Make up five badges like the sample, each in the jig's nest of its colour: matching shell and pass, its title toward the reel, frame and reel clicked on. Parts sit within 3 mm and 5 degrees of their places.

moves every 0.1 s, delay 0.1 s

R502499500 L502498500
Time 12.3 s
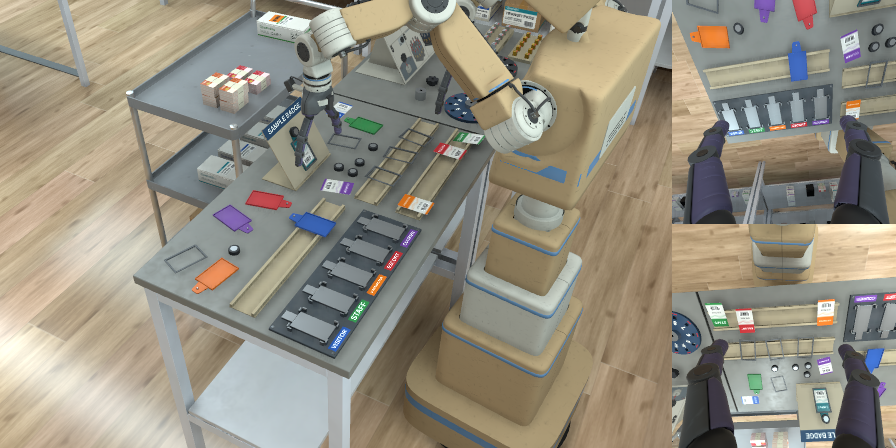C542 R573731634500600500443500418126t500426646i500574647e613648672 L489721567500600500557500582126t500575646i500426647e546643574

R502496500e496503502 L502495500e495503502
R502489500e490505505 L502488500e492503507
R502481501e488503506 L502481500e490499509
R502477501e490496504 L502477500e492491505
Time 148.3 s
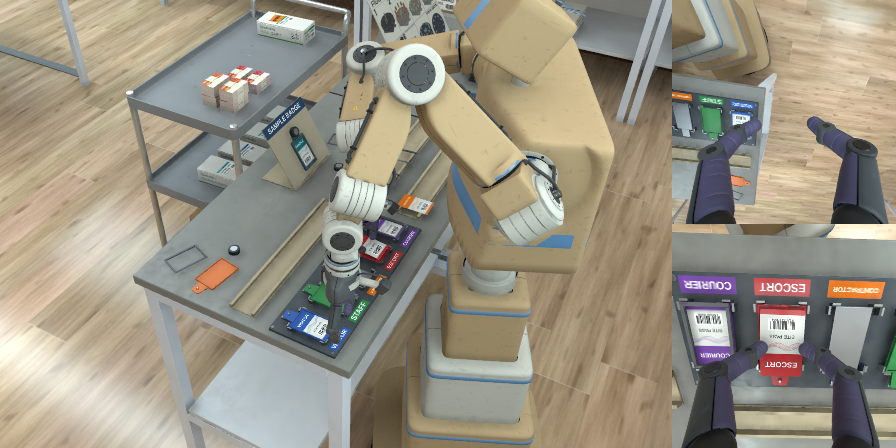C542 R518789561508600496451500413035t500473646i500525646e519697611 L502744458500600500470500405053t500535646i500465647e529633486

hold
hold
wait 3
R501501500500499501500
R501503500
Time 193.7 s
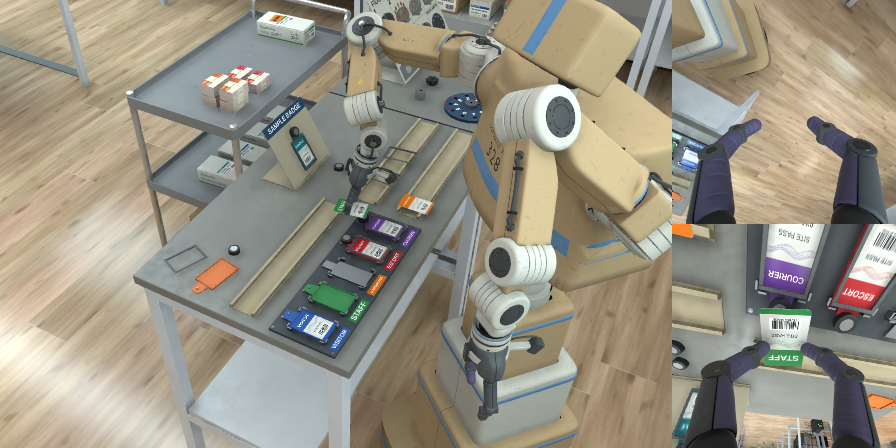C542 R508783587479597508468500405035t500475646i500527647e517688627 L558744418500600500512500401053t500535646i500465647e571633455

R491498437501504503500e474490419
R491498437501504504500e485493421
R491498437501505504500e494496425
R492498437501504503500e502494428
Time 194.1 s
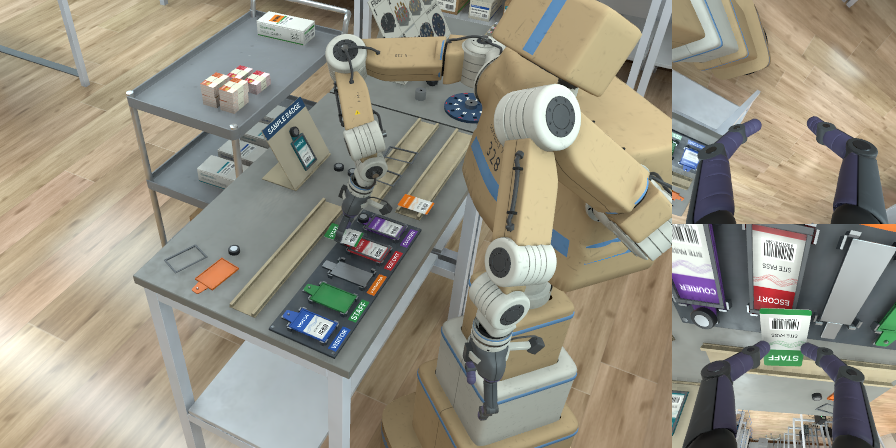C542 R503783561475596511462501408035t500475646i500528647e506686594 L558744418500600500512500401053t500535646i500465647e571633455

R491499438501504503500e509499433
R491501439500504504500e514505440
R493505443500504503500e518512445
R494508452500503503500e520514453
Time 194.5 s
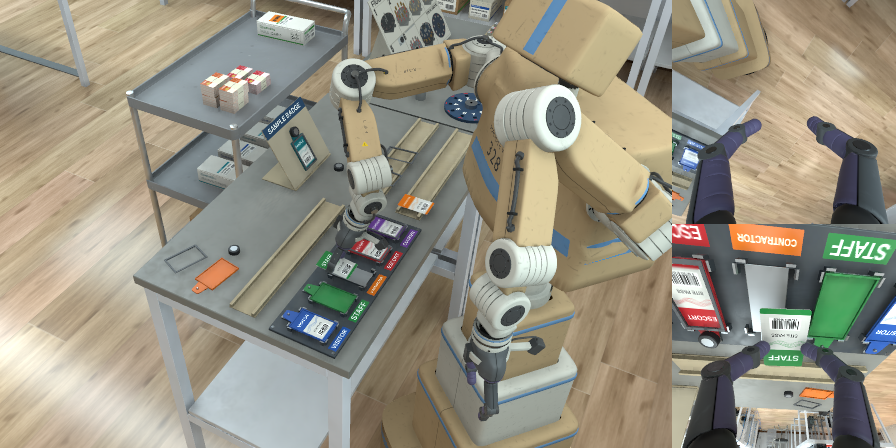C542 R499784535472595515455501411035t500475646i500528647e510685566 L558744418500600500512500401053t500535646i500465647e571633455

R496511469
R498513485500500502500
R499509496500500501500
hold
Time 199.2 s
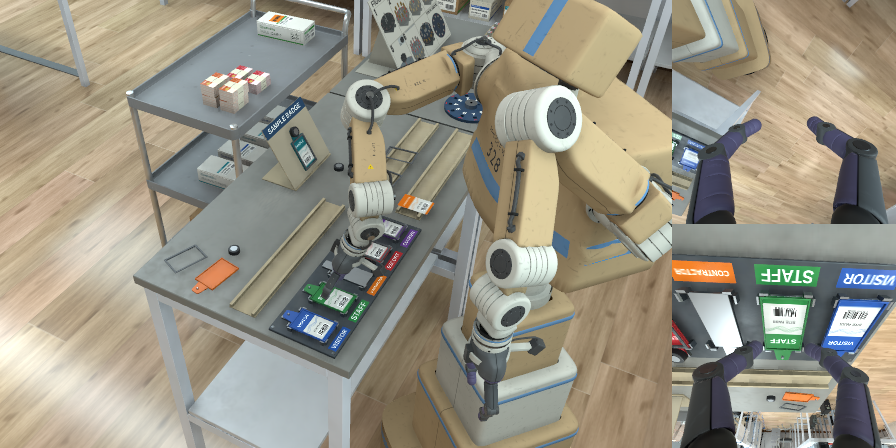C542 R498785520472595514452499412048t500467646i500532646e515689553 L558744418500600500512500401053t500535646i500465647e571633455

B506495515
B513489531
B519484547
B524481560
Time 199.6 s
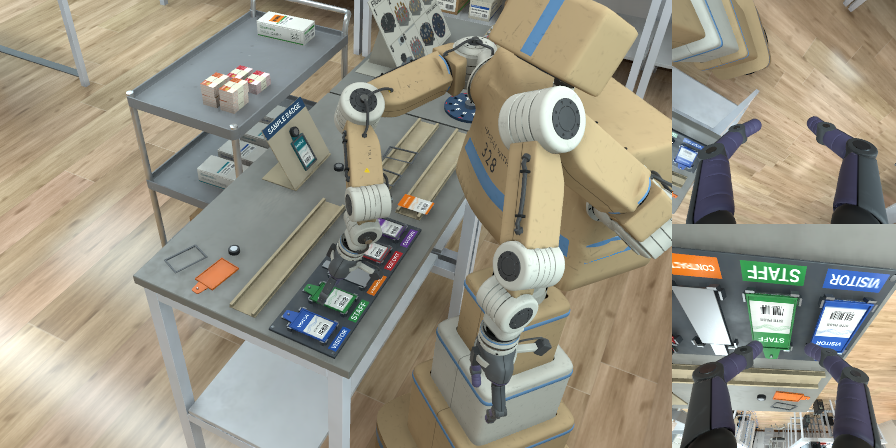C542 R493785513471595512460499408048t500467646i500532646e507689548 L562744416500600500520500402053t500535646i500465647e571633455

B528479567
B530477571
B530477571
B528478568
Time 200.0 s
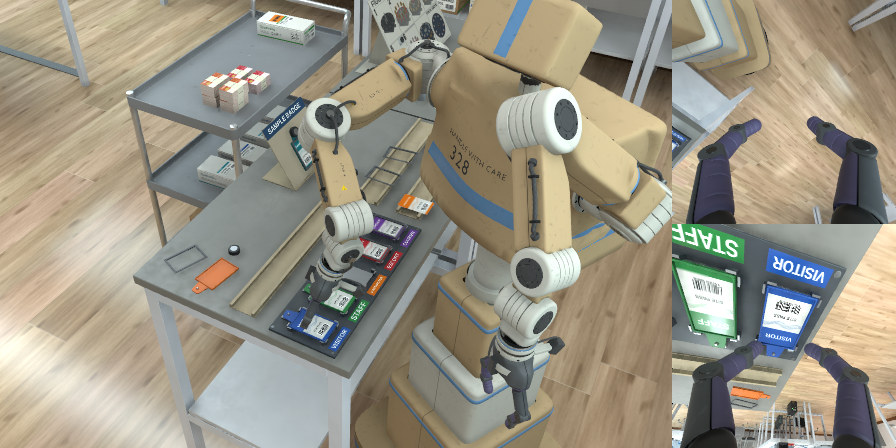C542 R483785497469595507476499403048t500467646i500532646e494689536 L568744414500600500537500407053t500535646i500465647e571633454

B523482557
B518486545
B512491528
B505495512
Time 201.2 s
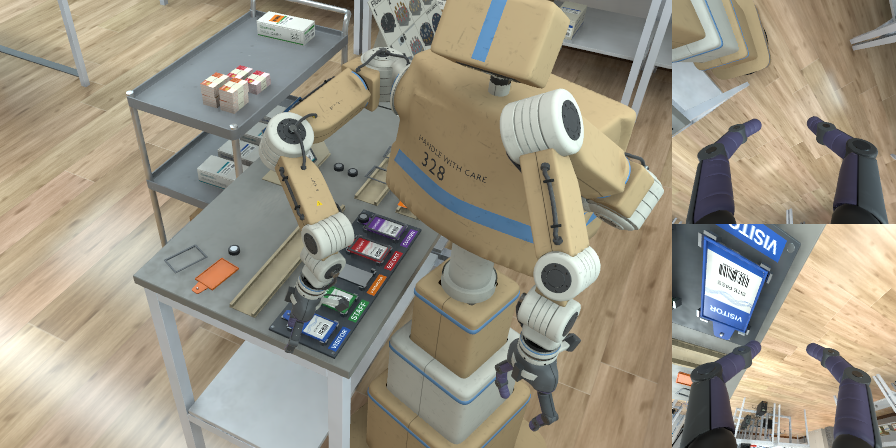C542 R474785485470595501496499400054t500464646i500535646e476687522 L575744413500600500551500414053t500535646i500465647e571633452

R462495543500489495500
R458497546500488494500e464487556
R457498547501487494500
R458498547501487494500e475495561
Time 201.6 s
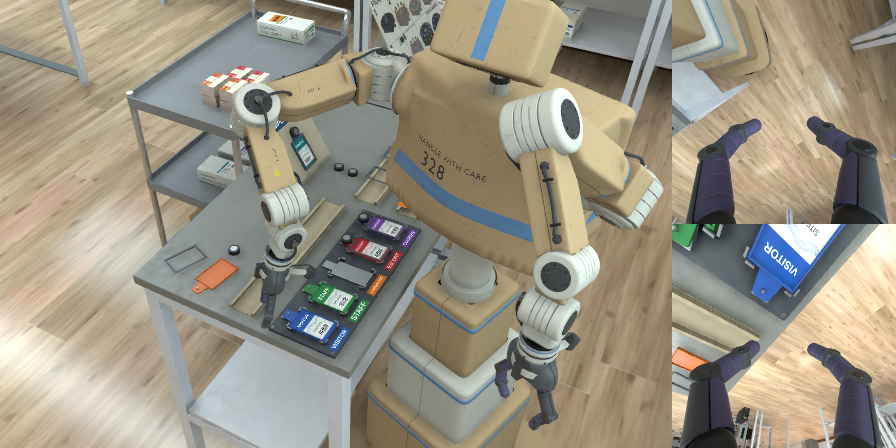C542 R458784502477597496513499401055t500464646i500536646e460683541 L575744413500600500551500414053t500535646i500465647e572633452

R458498547501487494500e481501561
R457498548501487495500e488502556
R457498546502487495500e494504548 Le499502499
R458499546502487495500
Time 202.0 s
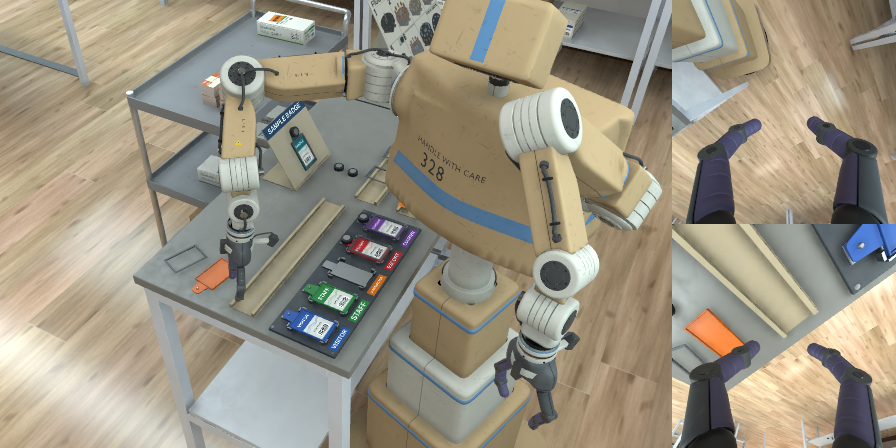C542 R440783521485599494531499405055t500463646i500536646e452682566 L574744413500600500551500414053t500535646i500465647e572633453

R459499547503487495500
R459498546503487496500
R458498545503487496500 L502499500
R459500544503487496500e501511499
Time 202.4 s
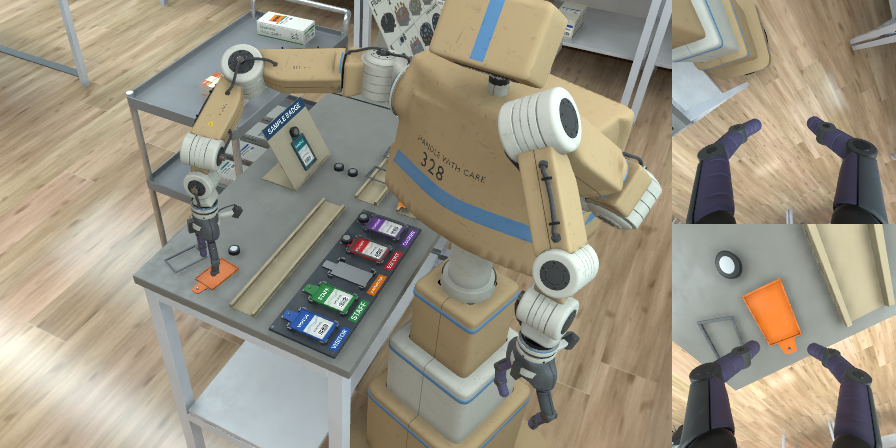C542 R422784540494600496548499412055t500463646i500536646e451682580 L574744413500600500551500414053t500535646i500465647e572633453

R463505541503488496500e501518488
R470509534503490497500e502523477
R481511521502493499500
R492511510502496500500
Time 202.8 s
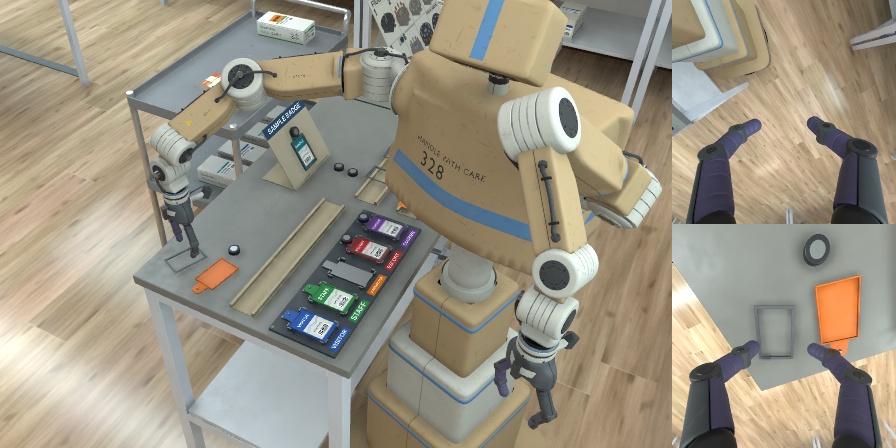C542 R407787556501600499561499421055t500463646i500536646e452689577 L574744413500600500551500414053t500535646i500465647e571633452

R498507504501498501500
R501501501
hold
hold
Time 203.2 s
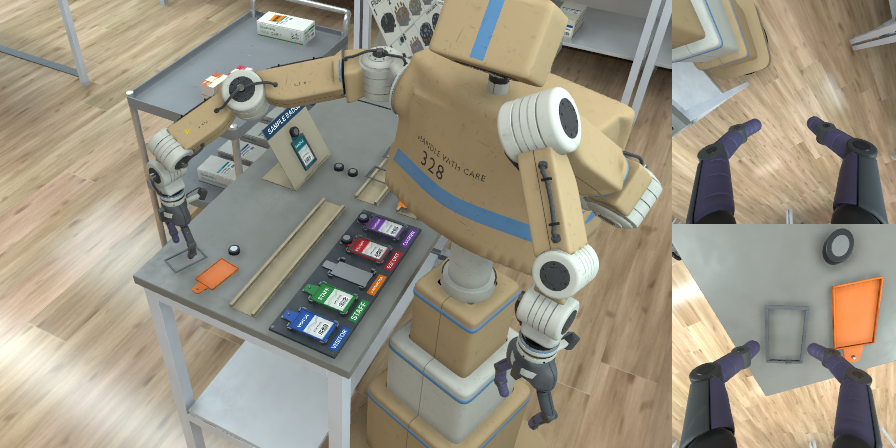C542 R405790557500600500563499422055t500463646i500536646e452693573 L574744413500600500551500414053t500535646i500465647e571633452

R502498500
hold
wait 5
R503498500
R504498499
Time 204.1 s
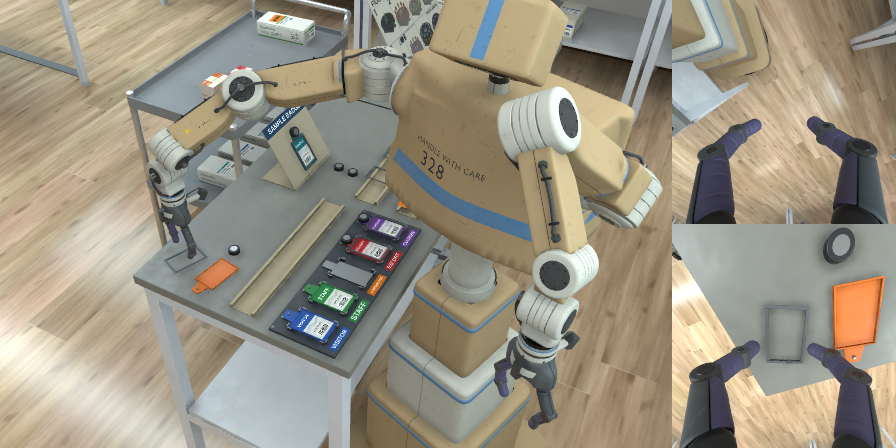C542 R405790557500600500563500422055t500463646i500536646e452693573 L574744413500600500551500414053t500535646i500465647e571633452

hold
hold
R503497500
hold
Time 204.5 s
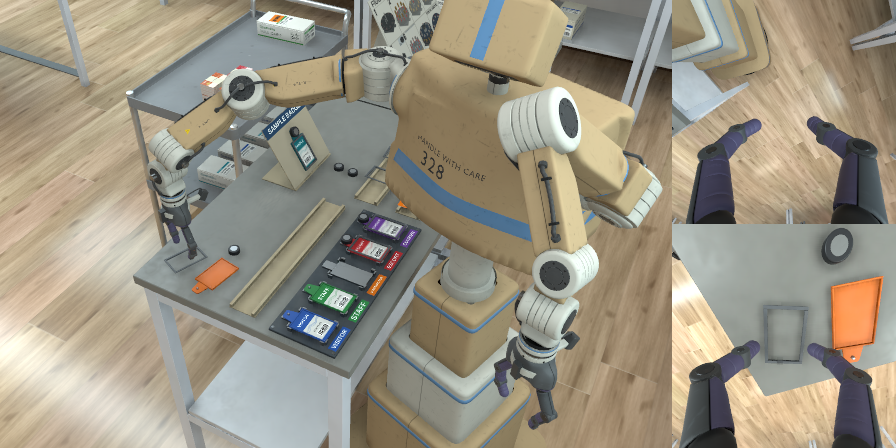C542 R405790557500600500563500422055t500463646i500536646e452693574 L574744413500600500551500414053t500535646i500465647e571633452

hold
hold
R503505500
R503511500
R503513500501499500500
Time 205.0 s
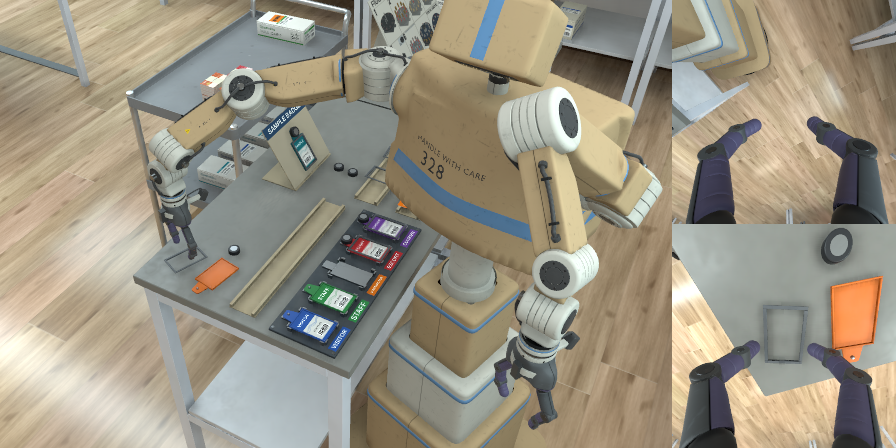C542 R405791557500600500563500422055t500463646i500536646e452693573 L574744413500600500551500414053t500535646i500465647e571633452

R502511499
R502507499
hold
hold
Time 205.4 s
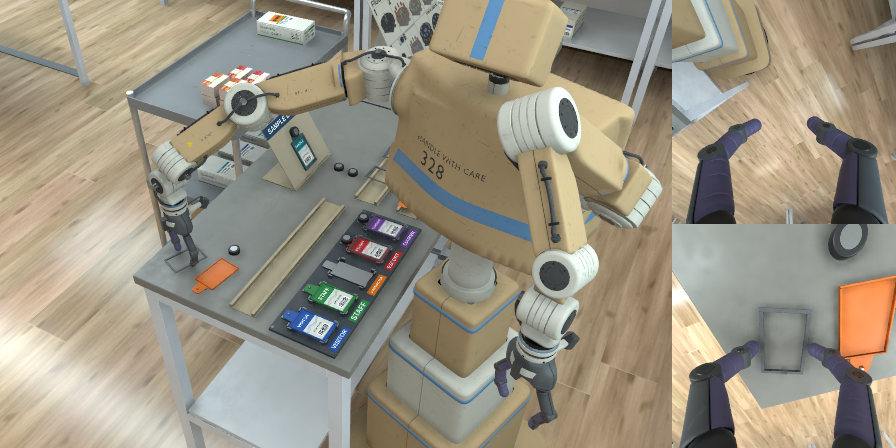C542 R405796557501600501563500423055t500463646i500536646e453698569 L574744413500600500551500414053t500535646i500465647e571633452

R503497501
hold
hold
Rt500506500i500494500
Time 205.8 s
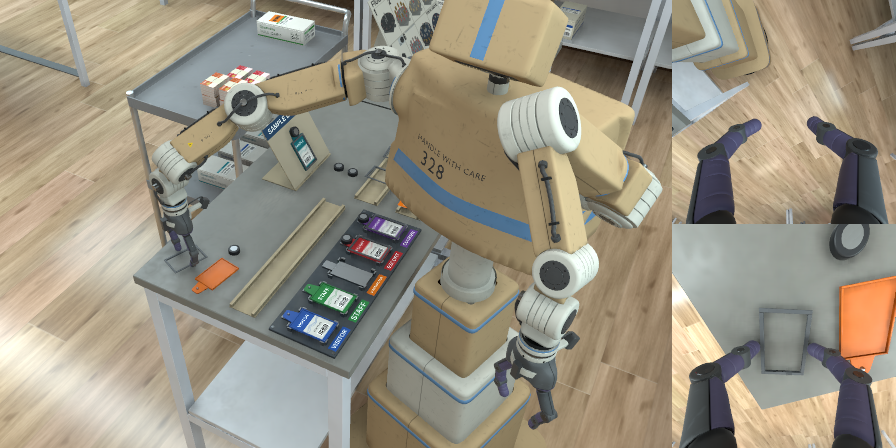C542 R405796557500600500563500423055t500463646i500536646e453698570 L574744413500600500551500414053t500535646i500465647e571633452

Rt500512500i500488500
Rt500512500
Rt500503499i500494499
Rt500509497i500486496
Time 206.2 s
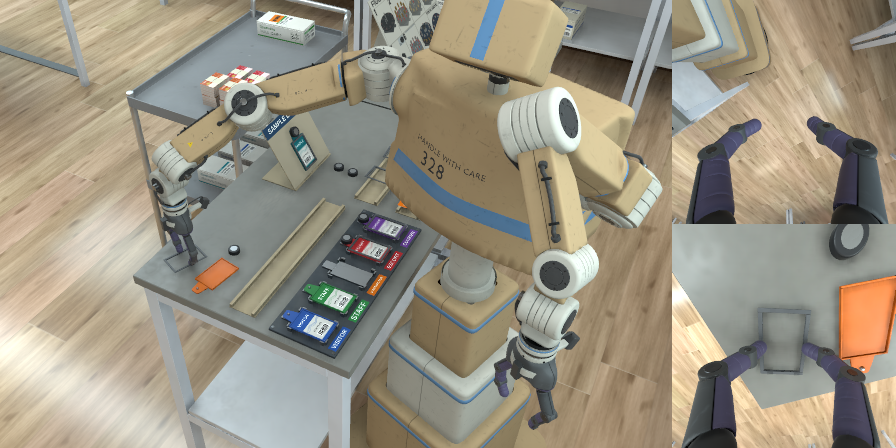C542 R405796557500600500563500423041t500471646i500529647e453698570 L574744413500600500551500414053t500535646i500465647e571633452

Rt500515495i500477493
Rt500516495i500477492
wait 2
R503493500
R503488500
R502478500
R503472501
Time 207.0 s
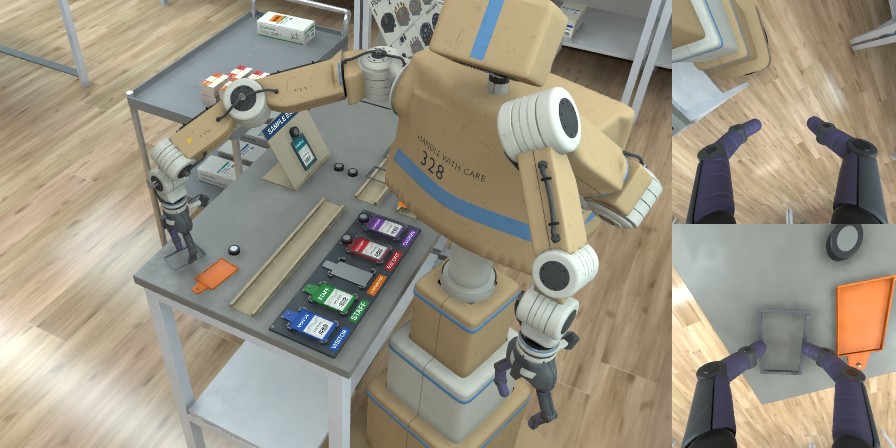C542 R406793557500600501563500423040t500471646i500528646e453696571 L574744413500600500551500414053t500535646i500465647e571633452

R503472500
R503478501
R503486500
hold
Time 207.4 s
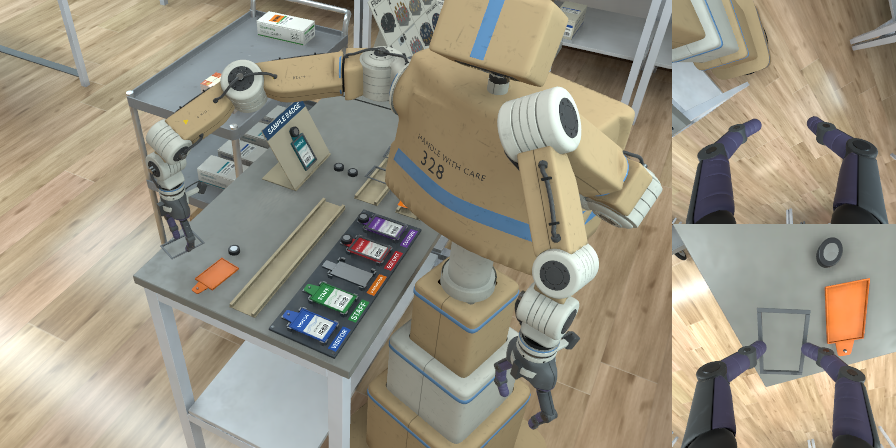C542 R405784557500600500563500423040t500471646i500528646e452689576 L574744413500600500551500414053t500535646i500465647e571633452

hold
hold
hold
B503505490
B507512472
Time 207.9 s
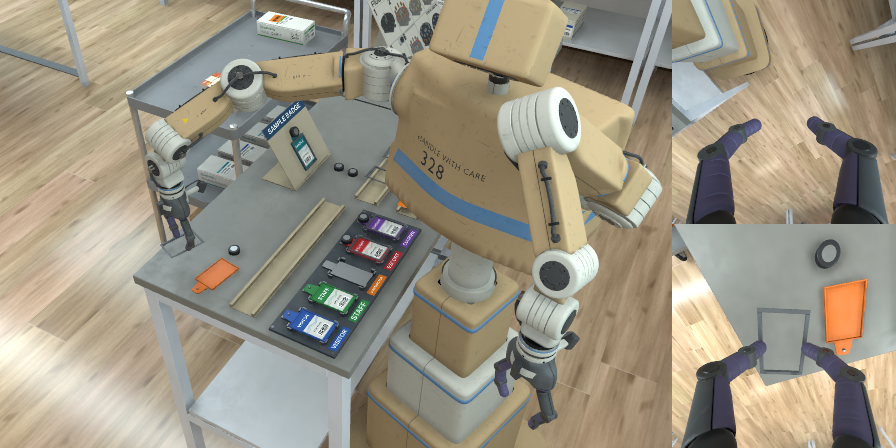C542 R406783557500600500563500423040t500471646i500528646e452688576 L574744413500600500551500414053t500535646i500465647e571633452

B511519455
B514524445
B515525443
B512521453
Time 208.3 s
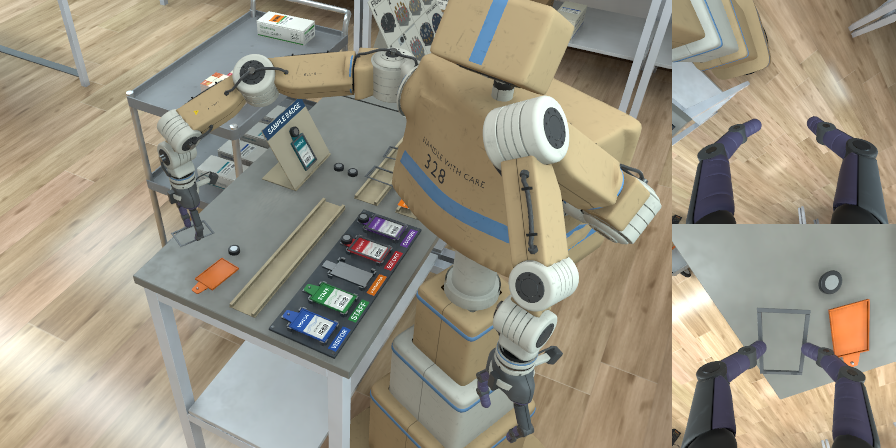C542 R412783568500600501554500416040t500471646i500528646e459688581 L563744406500600500541500409053t500535646i500465647e564633445

B507513469
hold
hold
hold
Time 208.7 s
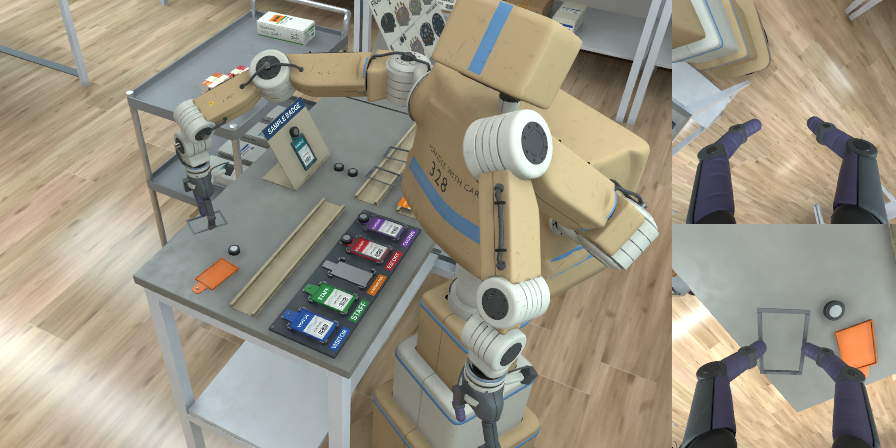C542 R418783577500600501546500411040t500471646i500528646e466688586 L553744401500600500532500405053t500535646i500465647e558633440

hold
hold
hold
hold
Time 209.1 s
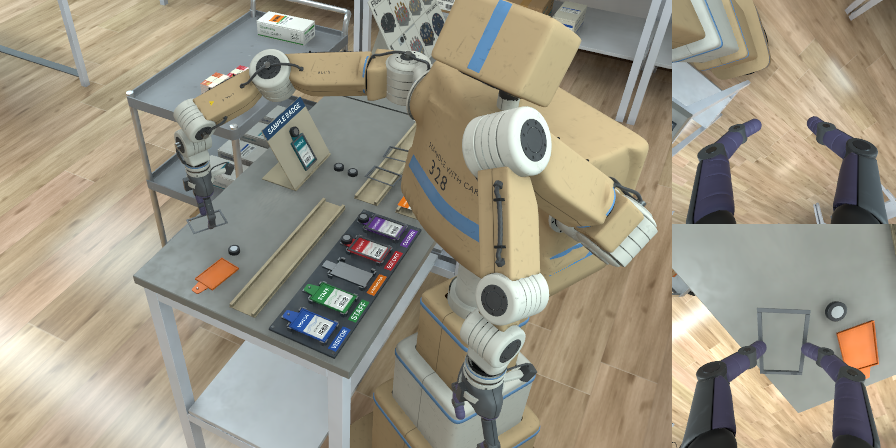C542 R417783577500600500546500411040t500471646i500528646e466688586 L553744401500600500532500405053t500535646i500465647e558633440

hold
hold
hold
R509498492500503500500
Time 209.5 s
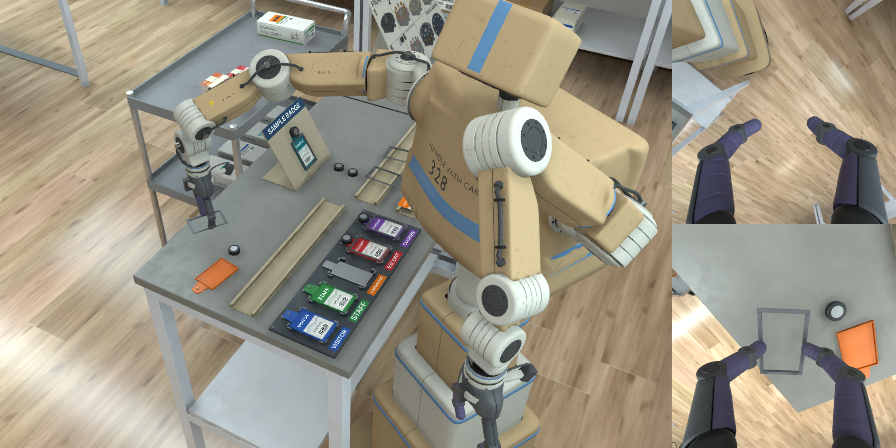C542 R417783577500600500546500411040t500471646i500528646e466688586 L553744401500600500532500405053t500535646i500465647e558633440

R516498484500505500500
R525498474500509500500
R532498466500512500500
R538498458500515500500
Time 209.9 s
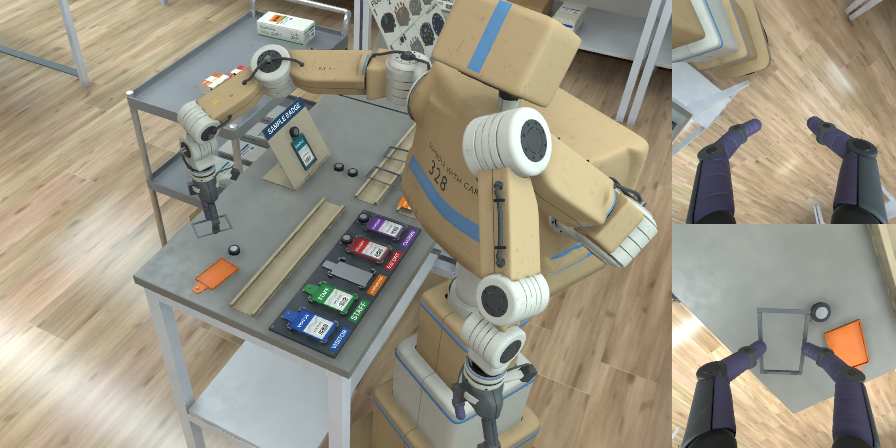C542 R423783571500600501540500408040t500471646i500528646e467687589 L553744401500600500532500405053t500535646i500465647e558633440

R541498454500516500500
R542498453499516500500e497503491
R542498453499517499500e496503484
R543498453499517499500e495505478
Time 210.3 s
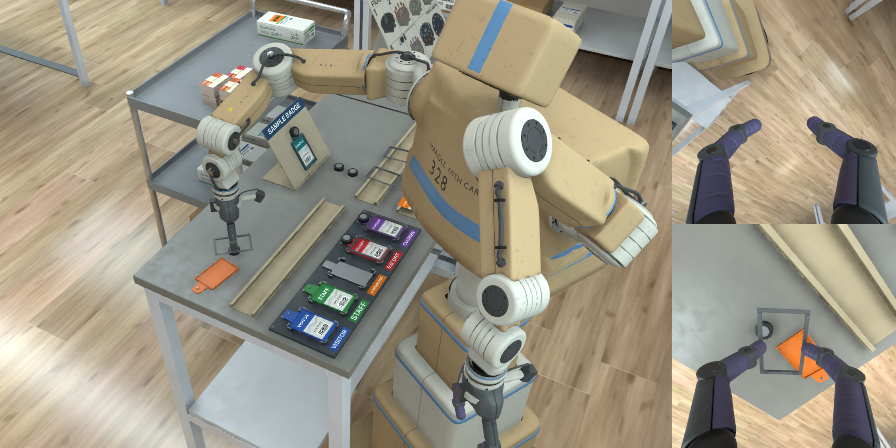C542 R441783551499600500516501401040t500471646i500528646e467688589 L553744401500600500532500405053t500535646i500465647e558633440

R542498453500517499500e495507472
R542499453500517500500e495508466
R542499453500517500500e496505461
R541498453499516500500e498502459
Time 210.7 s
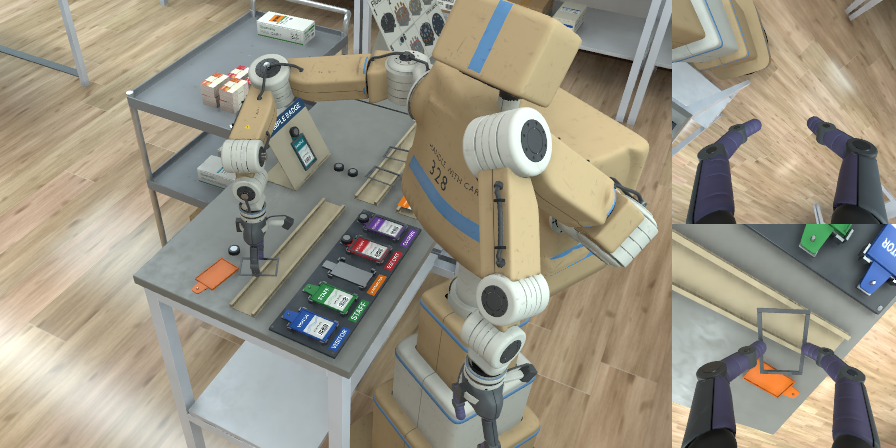C542 R456783534499600501494501400040t500471646i500528646e466690580 L553744401500600500532500405053t500535646i500465647e558633440

R541498453499516499500e500499454
R542500453500517499500e504499447
R541501455500517500500e508503447
R537505459500516500500e511507454
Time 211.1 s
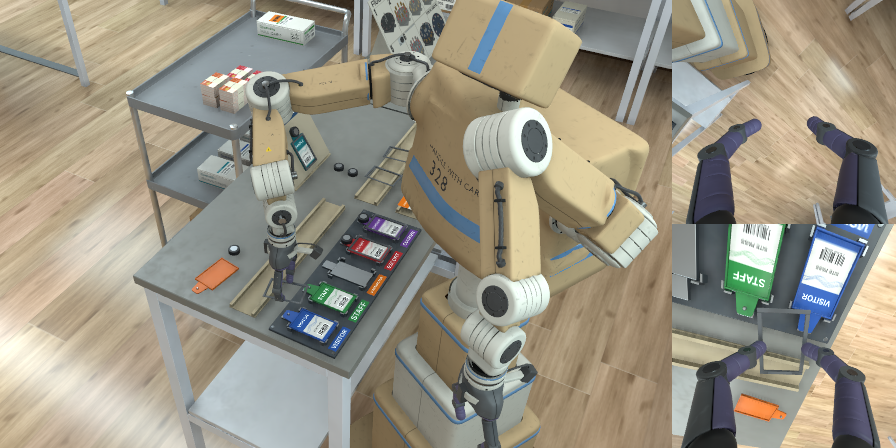C542 R475783512500600501469501405040t500471646i500528646e467690555 L553744401500600500532500405053t500535646i500465647e558633440

R531509466499513500500
R522512477499509500500
R512512489499505500500
R504508497
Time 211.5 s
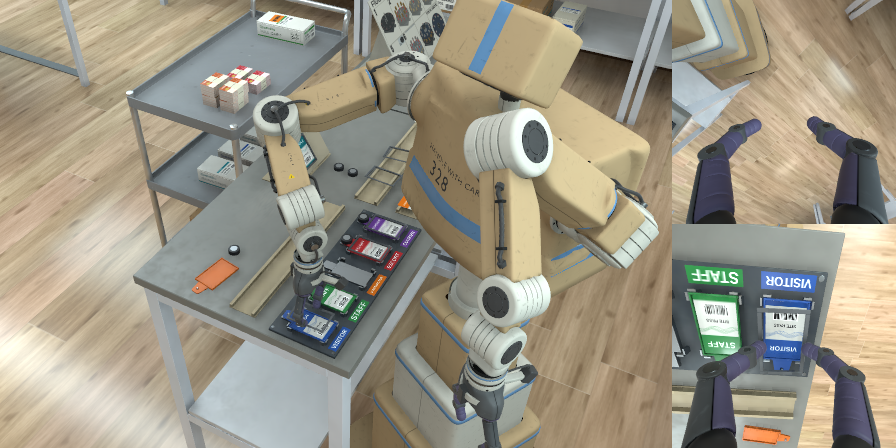C542 R485787500500600500454500411040t500471646i500528646e471694545 L553744401500600500532500405053t500535646i500465647e558633440

R501503500500501500500
hold
hold
hold
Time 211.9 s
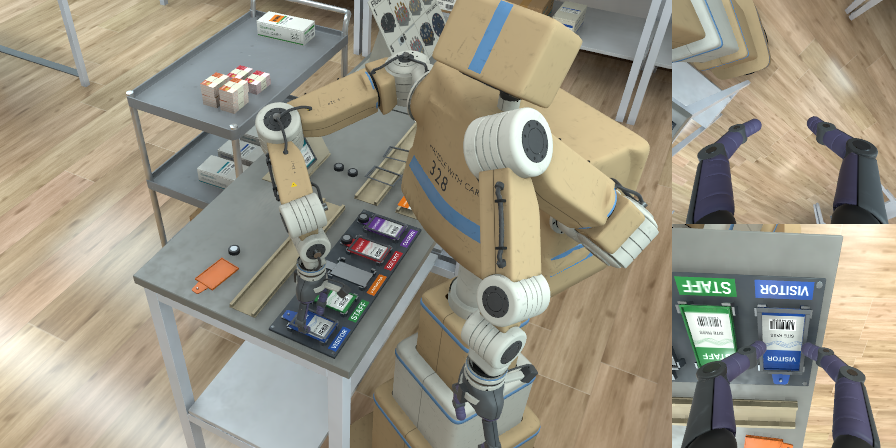C542 R486790499500600501452501412040t500471646i500528646e472696543 L553744401500600500532500405053t500535646i500465647e558633440

hold
R500498502
R499499502
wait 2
R501498501
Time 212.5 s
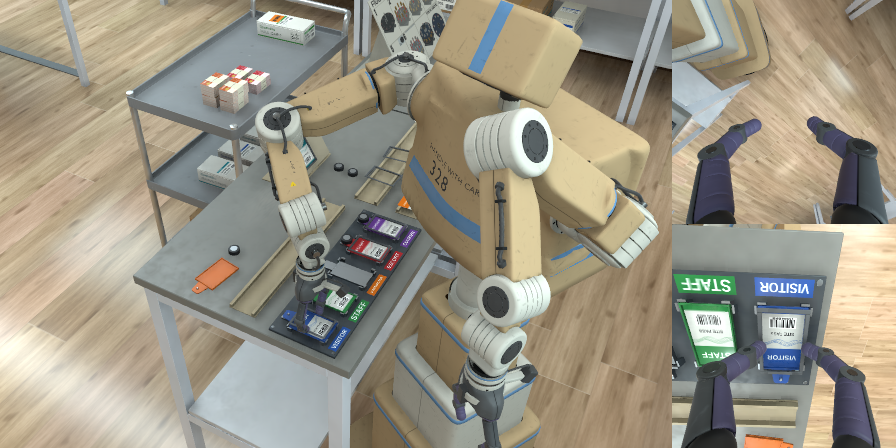C542 R486790500500600501452500412040t500471646i500528646e471696544 L553744401500600500532500405053t500535646i500465647e558633440

hold
hold
R501499501
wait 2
R501503501
R502506501499499501500
R502508500
R501507500
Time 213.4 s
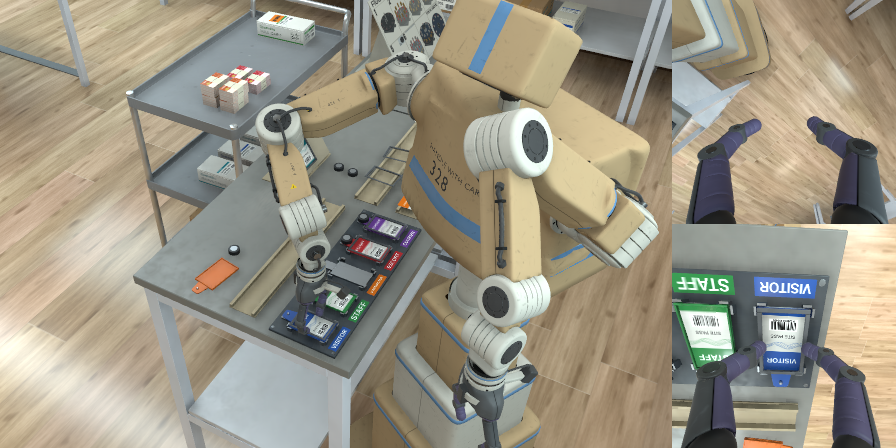C542 R486791500499600500453499412040t500471646i500528646e472697544 L553744401500600500532500405053t500535646i500465647e558633440

R501510501
R502511501
R502505501
R502499502
